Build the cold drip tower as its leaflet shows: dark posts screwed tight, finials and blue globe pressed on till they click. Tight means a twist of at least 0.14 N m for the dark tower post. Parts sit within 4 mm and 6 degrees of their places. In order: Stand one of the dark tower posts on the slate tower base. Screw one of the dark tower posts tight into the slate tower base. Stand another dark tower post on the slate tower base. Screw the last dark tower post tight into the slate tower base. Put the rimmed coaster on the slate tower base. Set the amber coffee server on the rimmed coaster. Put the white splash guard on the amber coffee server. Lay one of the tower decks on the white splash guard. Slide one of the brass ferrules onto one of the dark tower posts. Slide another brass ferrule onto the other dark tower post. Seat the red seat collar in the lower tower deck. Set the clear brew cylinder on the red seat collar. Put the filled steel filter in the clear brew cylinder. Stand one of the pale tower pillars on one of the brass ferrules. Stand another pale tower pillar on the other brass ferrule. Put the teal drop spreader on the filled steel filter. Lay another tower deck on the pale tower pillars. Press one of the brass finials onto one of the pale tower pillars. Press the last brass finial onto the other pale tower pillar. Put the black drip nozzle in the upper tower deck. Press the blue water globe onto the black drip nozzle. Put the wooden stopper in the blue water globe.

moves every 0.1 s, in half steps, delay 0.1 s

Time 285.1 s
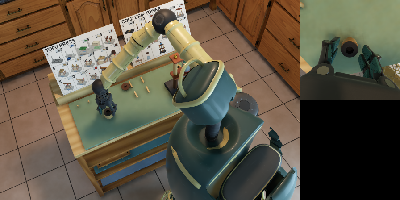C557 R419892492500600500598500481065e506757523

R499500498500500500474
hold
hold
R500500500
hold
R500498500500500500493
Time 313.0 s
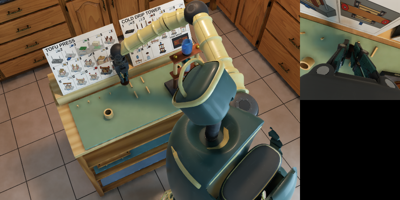C557 R442882545500600500591500541016e544761541

R525468499499506498500
R536450500500506500500
R542430500500506500500
R551422499499508498500
R555420499499510498500
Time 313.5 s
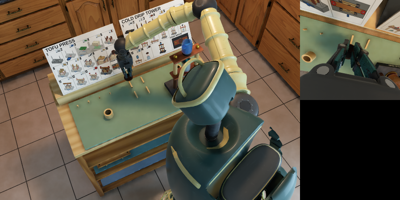C557 R451868545500600500593500536016e558751542

R561422499499512498500
R566420500499512498500
R568420501499510498500
R570422498499510498500
R570422498499512498500
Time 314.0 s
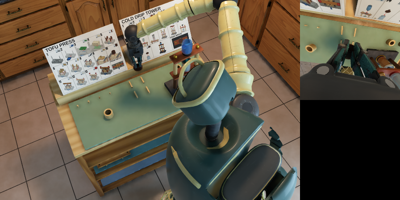C557 R467849545499600500596500527016e577742541

R568420499499512498500
R566420500499512498500
R568422499499512498500
R568420499499512498500
R568420499499512498500
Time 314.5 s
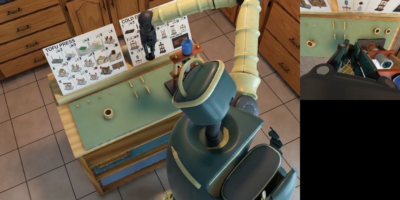C557 R488825545499600501599501515016e607736535

R568422499499512496500
R568420499499512496500
R568420499499510498500
R568424499499510498500
R566436500499512498500
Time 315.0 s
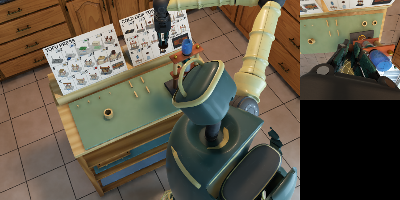C557 R507803545499600500600501504016e628737528

R564446500499514498500
R566448500499512498500
R568448499499510498500
R559462498499510498500
R549480500499510498500
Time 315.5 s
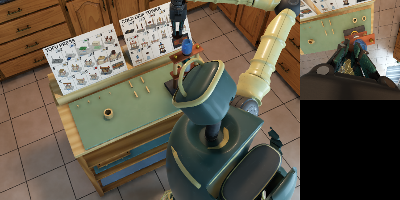C557 R526788546499600500600501493016e644746522

R538500499499508496500
R532512499499506498500
R523508500501504497500
R516500498499504498500
R506500498500502500500
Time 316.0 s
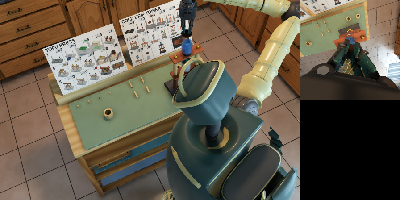C557 R535789546500600500599500487016e650753520

R501506497
hold
R500500500
hold
hold
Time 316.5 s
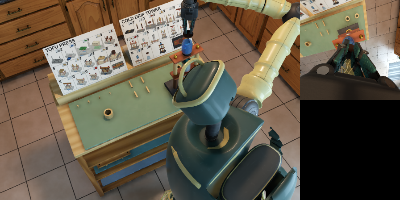C557 R536790546500600500599500486016e651754520

hold
hold
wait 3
R499508496
R498518494
R498528494501500502500
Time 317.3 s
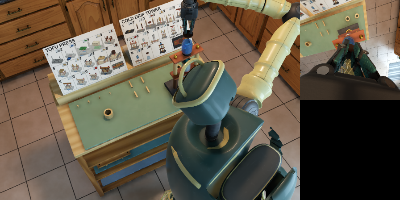C557 R536791546500600500599500486016e651755520

R497534492
R498534494
R499528496
R499518498
R499510498
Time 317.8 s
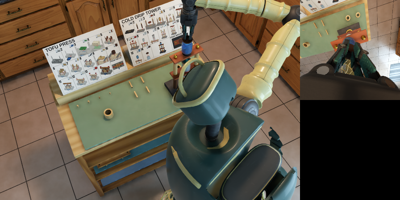C557 R535799545499600500599501486016e652759520

R499508498
R499508498
R499510498
R497510499
hold
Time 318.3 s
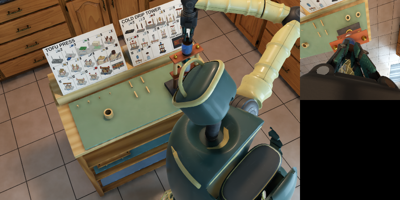C557 R535802545499600500599501486016e652760520

R499502498
hold
hold
R498502501502500499511
hold
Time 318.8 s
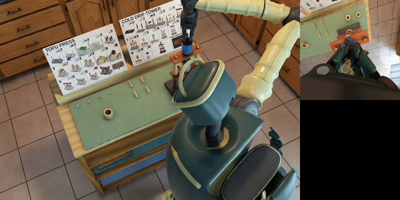C557 R535802545499600500599501486016e652760520

R499502498500500500500
hold
R499496498500500500507
R497486499
R497472499500500500516
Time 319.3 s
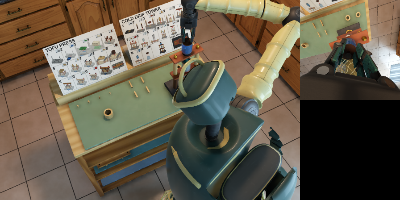C557 R535802545499600500599501486034e652760520

R498458494
R497450486500500500523
R495460468
R491478446500500500530
R486490426e496498501
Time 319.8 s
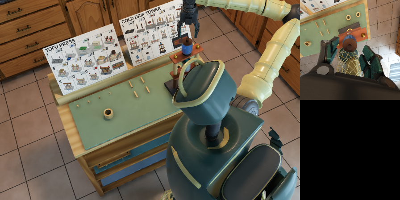C557 R534792540499600500599501486072e652756520

R486496418500500500527
R488500424
R489500434499500498510
R491500452
R492500473498500501500e495500504
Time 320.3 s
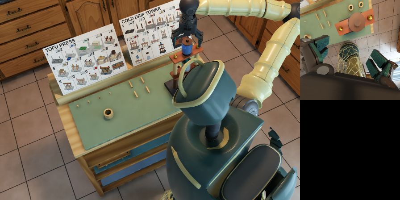C557 R531791520500600502599501486112e650752520

R496500489
hold
hold
hold
hold
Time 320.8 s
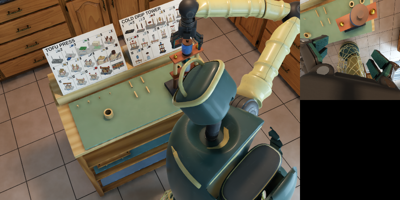C557 R531791518499600501599501486112e650753520

hold
hold
hold
hold
hold
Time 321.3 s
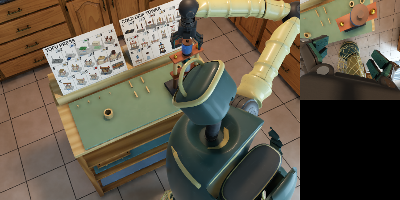C557 R531791518499600501599501486112e650753520

hold
hold
hold
hold
hold
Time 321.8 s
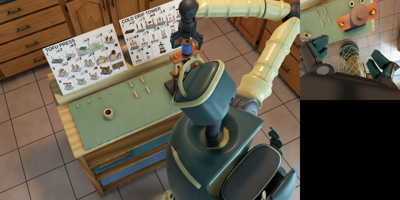C557 R531791518499600501599501486112e650753520

done
